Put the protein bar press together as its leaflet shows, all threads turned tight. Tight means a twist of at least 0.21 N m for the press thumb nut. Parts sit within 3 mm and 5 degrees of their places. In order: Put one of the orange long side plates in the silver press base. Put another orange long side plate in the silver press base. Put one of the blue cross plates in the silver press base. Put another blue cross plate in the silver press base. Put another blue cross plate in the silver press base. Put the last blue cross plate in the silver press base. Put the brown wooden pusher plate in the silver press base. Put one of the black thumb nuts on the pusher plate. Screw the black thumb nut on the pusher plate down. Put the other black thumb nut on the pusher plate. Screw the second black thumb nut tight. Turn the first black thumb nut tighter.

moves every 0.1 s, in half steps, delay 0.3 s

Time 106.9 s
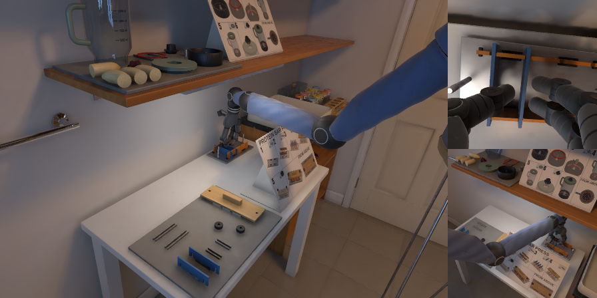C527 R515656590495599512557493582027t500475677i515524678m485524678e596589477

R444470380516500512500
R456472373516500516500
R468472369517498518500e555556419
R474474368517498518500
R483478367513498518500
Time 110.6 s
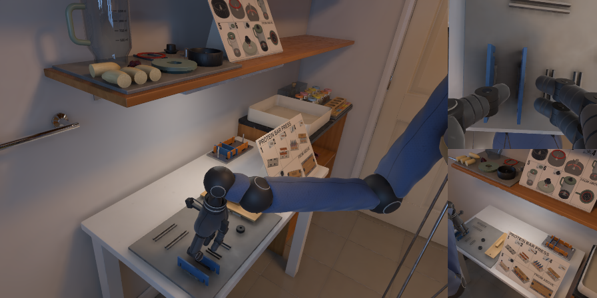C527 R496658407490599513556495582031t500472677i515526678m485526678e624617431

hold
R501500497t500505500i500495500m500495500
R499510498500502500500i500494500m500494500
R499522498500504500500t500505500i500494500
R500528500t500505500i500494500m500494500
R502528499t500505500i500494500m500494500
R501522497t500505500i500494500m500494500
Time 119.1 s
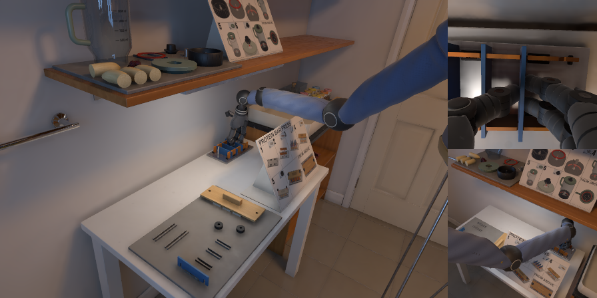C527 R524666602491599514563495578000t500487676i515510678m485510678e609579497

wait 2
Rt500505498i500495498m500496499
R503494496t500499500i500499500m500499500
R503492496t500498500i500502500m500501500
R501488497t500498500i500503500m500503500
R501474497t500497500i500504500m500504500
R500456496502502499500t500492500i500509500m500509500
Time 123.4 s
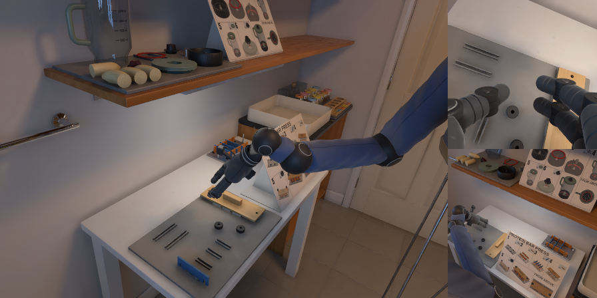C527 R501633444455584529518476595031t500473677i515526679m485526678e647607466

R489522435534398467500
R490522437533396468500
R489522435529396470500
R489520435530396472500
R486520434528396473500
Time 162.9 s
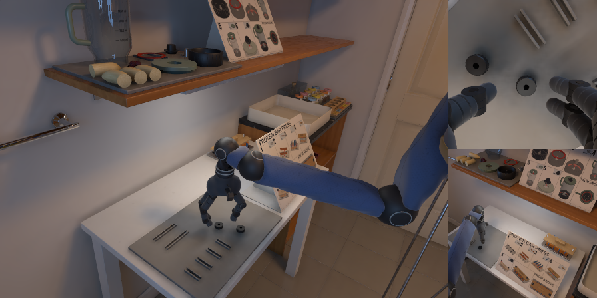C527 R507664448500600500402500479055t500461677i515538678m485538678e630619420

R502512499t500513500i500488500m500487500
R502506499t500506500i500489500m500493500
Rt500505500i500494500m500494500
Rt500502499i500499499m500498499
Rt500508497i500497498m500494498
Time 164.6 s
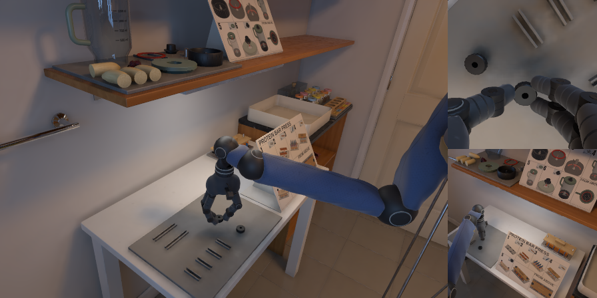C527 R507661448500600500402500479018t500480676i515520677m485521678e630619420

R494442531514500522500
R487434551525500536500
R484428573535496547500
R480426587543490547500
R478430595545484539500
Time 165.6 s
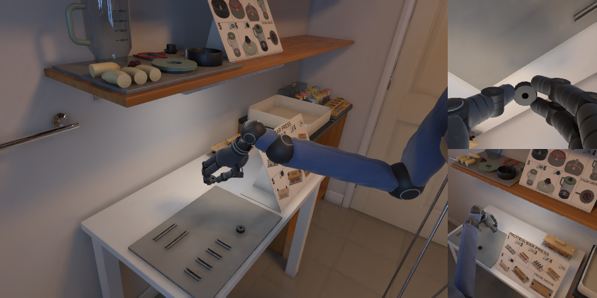C527 R499636477456582537413472459018t500480676i515520677m485521678e652611455

R479484622533470477500
R483490624530468472500
R487500624525466467500
R491508622522466465500
R495518622512468461500e435506486
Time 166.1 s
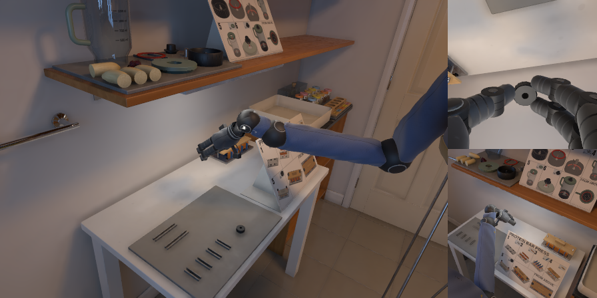C527 R492629510454573550427501432018t500480676i515520677m485521678e649603473

R499526622504468459500e412510474
R505534616494468457500e386508465
R512538612487470457500e368490478
R517538600479472459500e354474490
R522536593471476461500t500513495m500487495e352454510
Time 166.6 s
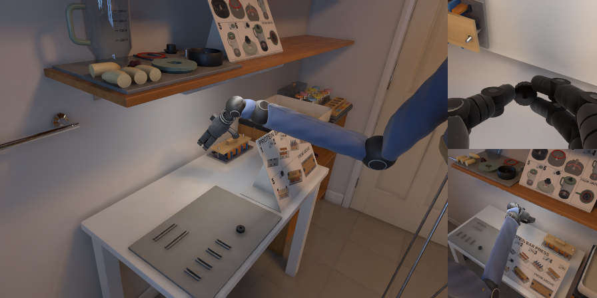C527 R491635543465581547457530415018t500480676i515520677m485521678e631604470

R528532583467478466500e359436531
R532526574465480469500e379416559
R535520563466484473500e409410574
R535514549472488479500
R526512529482492485500
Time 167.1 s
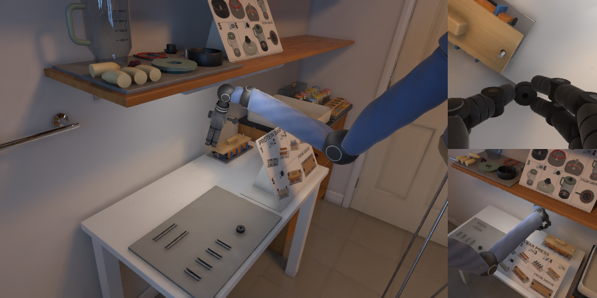C527 R497647567486597518489517402018t500480676i515520677m485521678e596592473

R517508514493496492500
R508504502498500497500
hold
hold
hold
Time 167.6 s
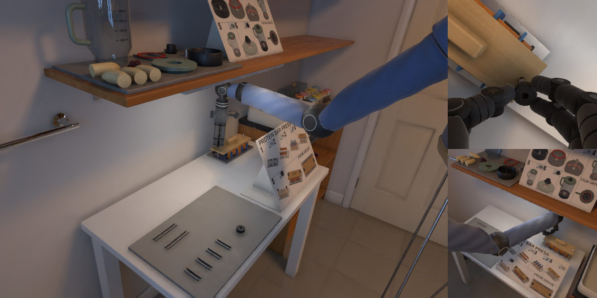C527 R504653576498600499499499400018t500480676i515520677m485521678e588581483

R501496502503500498500
R502496503
R504498503504500500500
R502500499
R501502497
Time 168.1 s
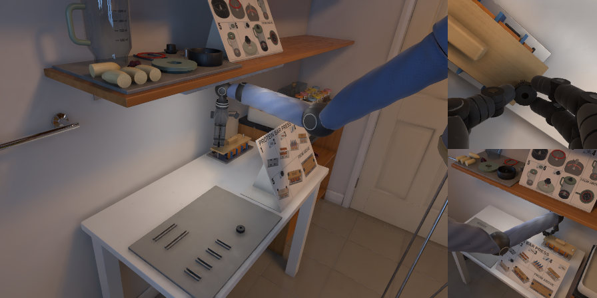C527 R504653577500600500498500400018t500480676i515520677m485521678e588580484

R501504497
R503506496
R503510496
R501514497
R501514497
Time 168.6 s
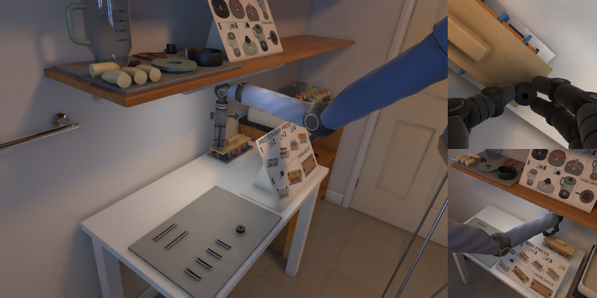C527 R504654577499600502498502400018t500480676i515520677m485521678e589580484

R502504499
hold
hold
R501498497498548501500
R503498496498596501500
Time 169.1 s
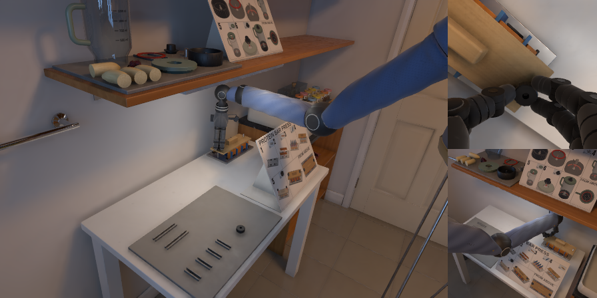C527 R504657577499600501498501400018t500481676i515520677m485522678e590580485

R504498495501618502500
R503498494501620502500
R503498494501622502500
R503498494500620500500
R502498495500620500500
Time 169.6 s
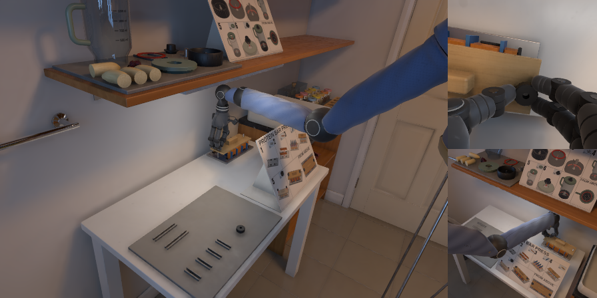C527 R505657577499600501430500428018t500481676i515520677m485522678e589585478

R502498495500620500500
R501498493500620500500
R499498494500620500500
R499498494500622500500
R500496496500620500500
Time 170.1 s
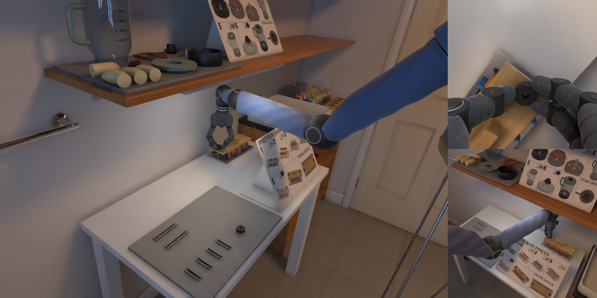C527 R504657575499600500404499527018t500481676i515520677m485522678e588587473

R498496497500620500500e460472506
R498496497500620500500
R498496497500620500500
R497496499500620500500
R499496498500618500500
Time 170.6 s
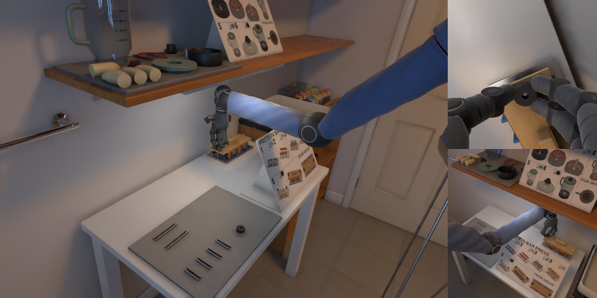C527 R503657575498600501479499598018t500480676i515520677m485521678e581584473

R499496498497610499500
R499496498499570498500
R501496497501526497500
hold
R503496496
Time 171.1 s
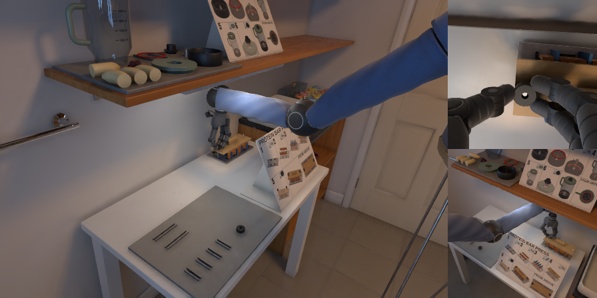C527 R503657575498600501565501576018t500480676i515519677m485521678e571576474

Rt500510497i500494498m500490497
R503494496t500503499i500498499m500497499
R503492496500492500500t500499500i500501500m500501500
R503492498500454500500t500498500i500502500m500502500
R505492497502410499500t500497500i500503500m500503500
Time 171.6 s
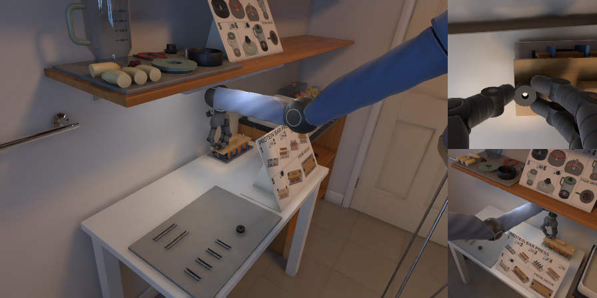C527 R503657575500600501568499573019t500480676i515520678m485521678e569574475

R506490499502388499500t500496500i500504500m500504500
R507490501500384500500t500491500i500507500m500508500
R508490502500382500500t500493500m500506500
R507492501501382502500m500503500
R504494500501384502500
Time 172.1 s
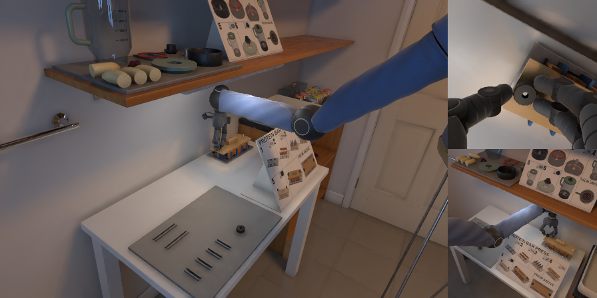C527 R503656575500600501502499600030t500474677i515525678m485527678e579581475

R503494501501384502500m500499500
R502496499500384500500
R503494501500382500500
R503494501500382500500
R503496501501384502500
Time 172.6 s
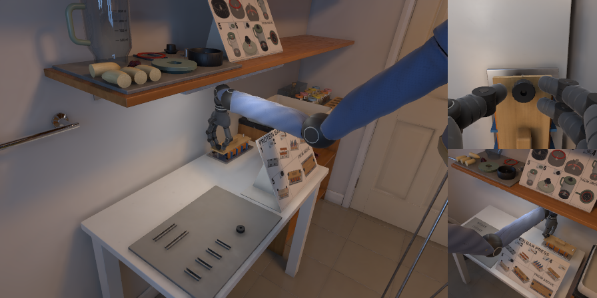C527 R504656576500600501414500551038t500469677i515529678m485530678e587587474

R500496500500384500500
R500496500500384500500
R500494500500386500500
R502496499500386500500
R499494498500384500500
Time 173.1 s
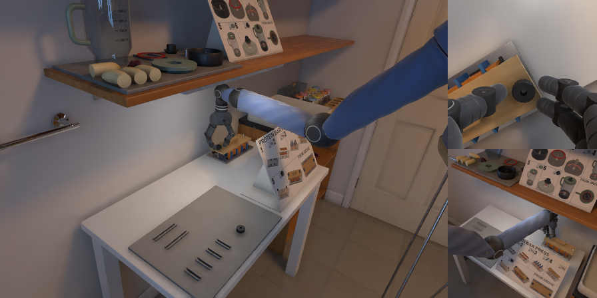C527 R504655576500600502414501449038t500469677i515529678m485530678e589586477

R499494498500384500500e496464541
R499494498500386500500
R499498498499392498500
R502506499499432498500
R501514497498474501500
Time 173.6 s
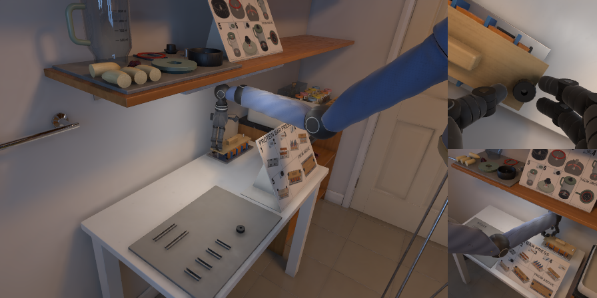C527 R503656576500600502502502400038t500469677i515529678m485530678e590581484

R503512496
hold
Ri500501501
hold
Rt500504500i500498501m500496500
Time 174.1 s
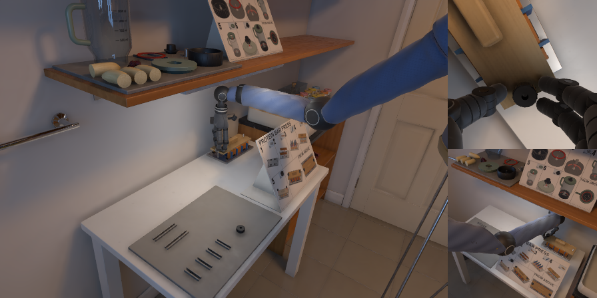C527 R503658577500600501532501405038t500469677i515529677m485530678e590577489

R501492497t500512500i500489501m500488500
R503486496t500512500m500488500
R503486496t500501500i500499500m500499500
R503490496500508500500t500503498i500497498m500497498
R501492497500548500500t500509496i500494497m500494497
R501494497499590503500t500511496i500492497m500491497e495522471
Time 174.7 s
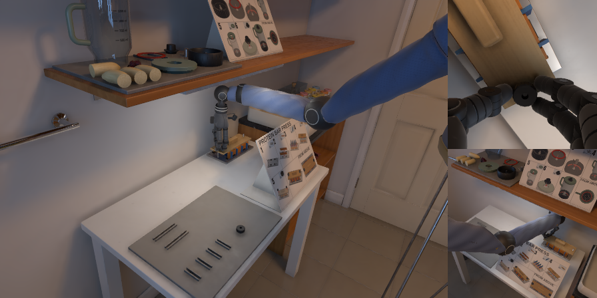C527 R503657577500600501532501405021t500478677i515522679m485521679e590577489

R503494496499614503500t500507498i500494498m500492498
R502494495501618502500t500508498i500494498m500492498
R503494496500618500500t500510497i500493498m500491498
R503494496500618500500t500510496m500491497
R503494496500620500500t500512496i500492498m500490497
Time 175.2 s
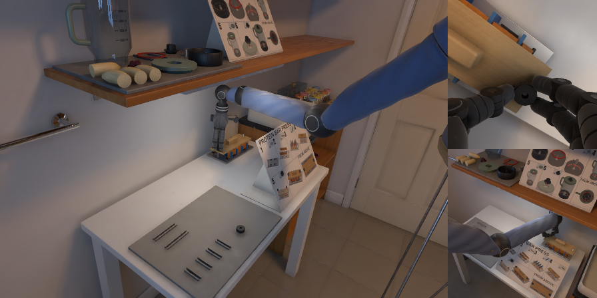C527 R504657577499600500469500405020t500479676i515521677m485521678e589583481

R500494496502620499500i500491497
R500494496502618499500
R500494496501618502500
R501494497501618502500
R499494498500618500500
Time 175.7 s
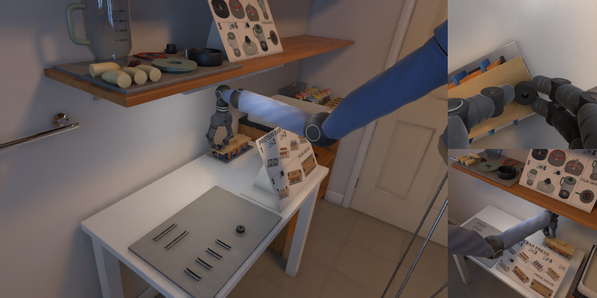C527 R504657576499600500404499471019t500479676i515521678m485521678e588586476

R499496498500618500500
R499494498500618500500
R499494498500618500500
R499496498500620500500e453462510
R499494498502618499500
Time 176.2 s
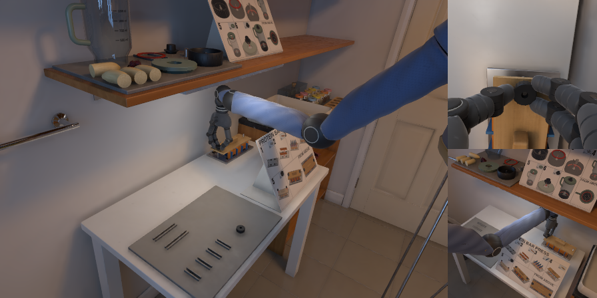C527 R504657575499600500428499569019t500479676i515520678m485520678e585586473

R498494501502618499500
R500494500500618500500
R500494500500612500500
R502494499499572498500
R502494499501528497500
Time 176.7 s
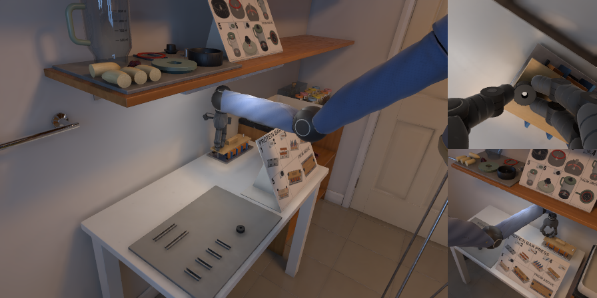C527 R503657575498600501536500593019t500479676i515520677m485520678e573578474

hold
hold
Rt500509497i500494499m500493498
R503492498500492500500t500503499i500498499m500498499
R503492498502452499500t500499500i500501500m500501500
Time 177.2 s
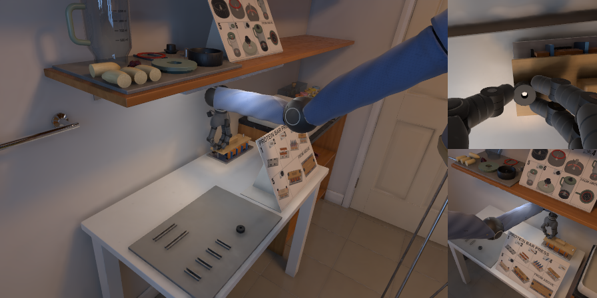C527 R503657575499600501571500570019t500479676i515520678m485520678e568573474

R504492500502406499500t500498500i500502500m500502500
R506492499502382499500t500497500i500503500m500503500
R506492499502378499500t500496500i500504500m500504500
R506494499502378499500t500493500i500507500m500507500
R505496497500378500500
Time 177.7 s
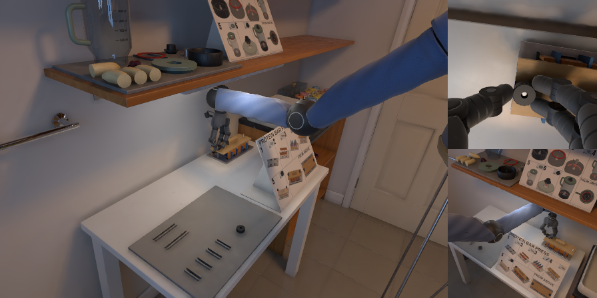C527 R503657576500600501535499594023t500476677i515522678m485522678e576579474

R505496497500378500500
R503496498500378500500
R503496501500380500500i500501500
R503496501501378502500
R502496499501378502500
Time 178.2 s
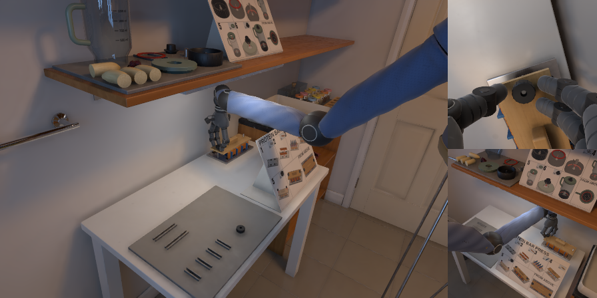C527 R504656575501600502432499574038t500469677i515529678m485529678e586586474

R502496499500378500500
R500496500500378500500
R501496502500378500500
R502496499500378500500e496478530
R502494499499380498500
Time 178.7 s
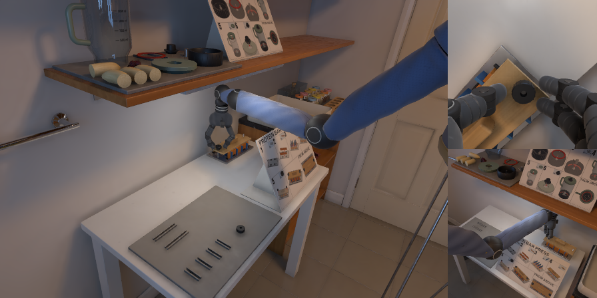C527 R504656576500600502404501474038t500469677i515530678m485530678e589586476

R499496498499380498500
R497494499500380500500
R498494497500378500500e497456552
R503494496499388498500
R503494496497428499500
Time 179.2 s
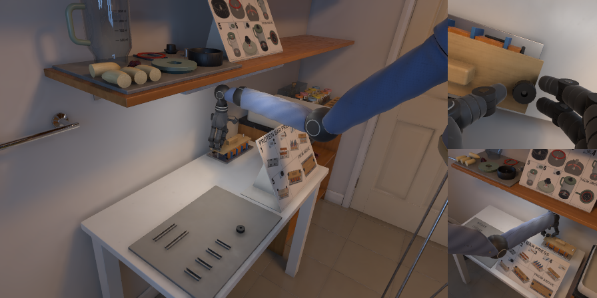C527 R504657577500600502480502402038t500469677i515530678m485530678e590581484

R502494499498472501500
R500496496
hold
hold
hold
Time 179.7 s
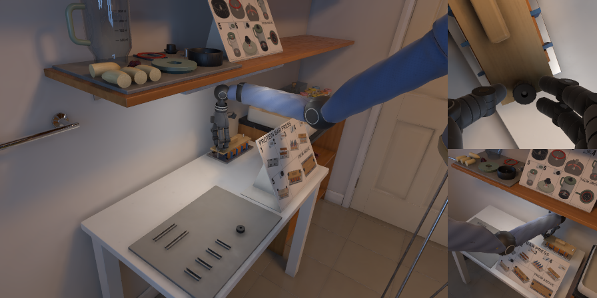C527 R503657577500600502544502410038t500469677i515530678m485530678e590576490

R503494496
hold
R502494495
hold
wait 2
R503498496t500509500i500492500m500491500
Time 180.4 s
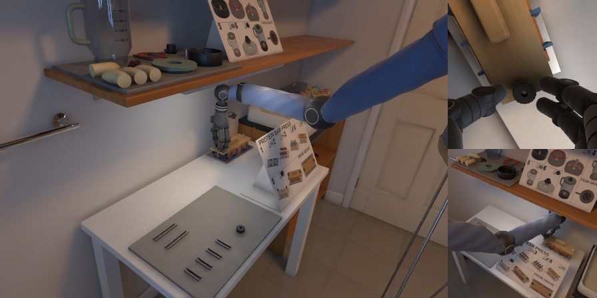C527 R503656577499600501543501410038t500469677i515530678m485530678e590576490

R503500496t500513500i500488500m500488500
Ri500488500m500488500
R501496497500508500500t500504499i500497499m500496499
R503496496500548500500t500507497i500496498m500496498
R503498496498590501500t500511495i500493497m500492496
R503496496499612503500t500511495i500492497m500491496
R503494496501618502500t500513495i500491497m500490497
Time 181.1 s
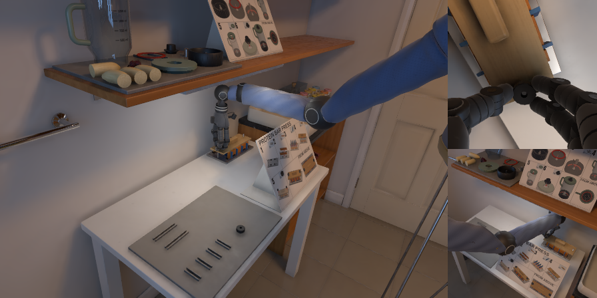C527 R503657577500600501538501408021t500478677i515521678m485521679e590577488

R503494494500618500500
R503494494500618500500
R502494495500618500500
R502496495501618502500
R502496495503620501500
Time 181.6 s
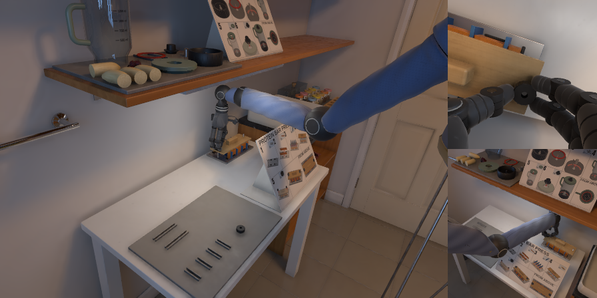C527 R504657576499600500442499419019t500479676i515520677m485520678e589584479

R502494495502618499500
R502496495500618500500
R500496496500618500500
R500494496500618500500
R500496496500618500500e465478503
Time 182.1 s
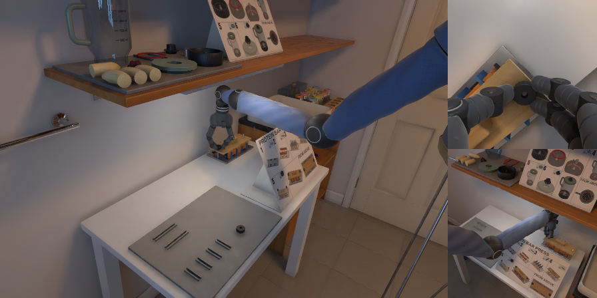C527 R504657576499600501401499511019t500479676i515520678m485520678e588587474

R500496496501618502500
R498494497500618500500
R498494497499618498500
R499496498499618498500
R499496498500616500500
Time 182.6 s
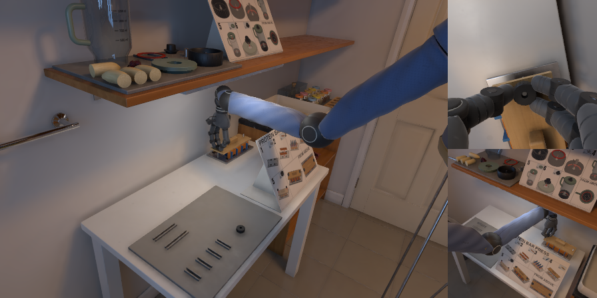C527 R504657575498600501462498593018t500479676i515520678m485520678e581584473

R500494500500608500500
R501494497499570498500
R503494496501528497500
R503494498
hold
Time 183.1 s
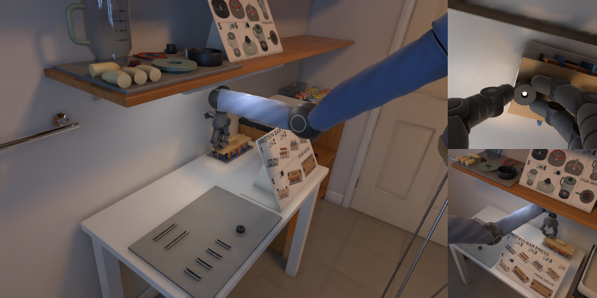C527 R503657575498600501558500581019t500479676i515520678m485520678e570575474

Rt500509497i500493498m500492497
R503494498500500500500t500503499i500498499m500497499
R503492498500492500500t500499500i500501500m500501500
R503492498500454500500t500498500i500502500m500502500
R503492498502410499500t500497500i500503500m500503500
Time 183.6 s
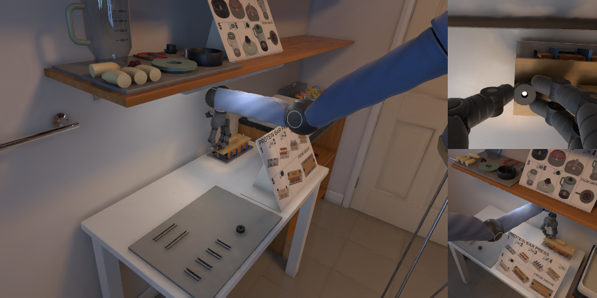C527 R503657575499600501562499578019t500479676i515520678m485520678e570575474

R505492497502386499500t500496500i500504500m500504500
R506494499502382499500t500492500i500507500m500508500
R504494500500382500500t500494500
R503494498500382500500
R503496498500382500500
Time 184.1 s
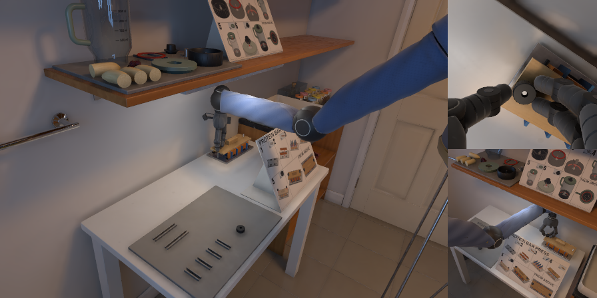C527 R504657575500600501492499600030t500473677i515526678m485525678e580582474

R503496498501382502500
R503496501501382502500
R503494501500382500500
R501494502500382500500
R500496500500382500500
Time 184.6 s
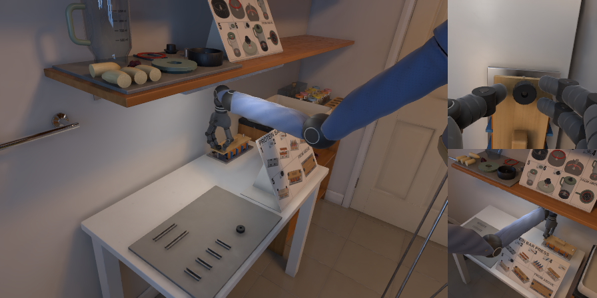C527 R504657575500600502409499542038t500469677i515529678m485530678e587587474

R502496499500382500500
R502496499500382500500
R500494500500382500500
R500494500500384500500e494472535
R499494498499384498500
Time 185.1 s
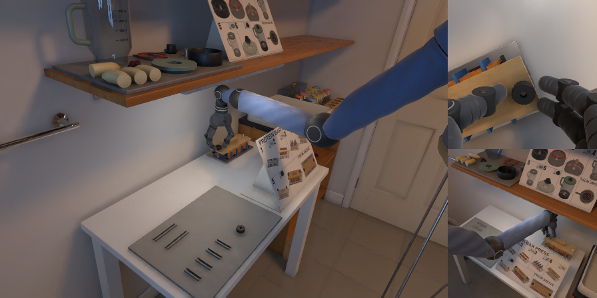C527 R504657576500600502420501440038t500469677i515530678m485530678e590586477

R499494498499384498500
R497494499500384500500
R501496497498390501500e497454552
R501494497498430501500
R501494497498474501500
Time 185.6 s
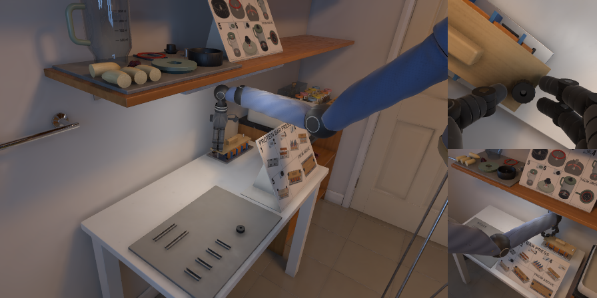C527 R503657576500600503513502401038t500469677i515530678m485530678e590580486

hold
hold
R502498495t500508500i500492500m500491500
R502500495t500512500i500488500m500488500
Rt500512500i500488500m500488500
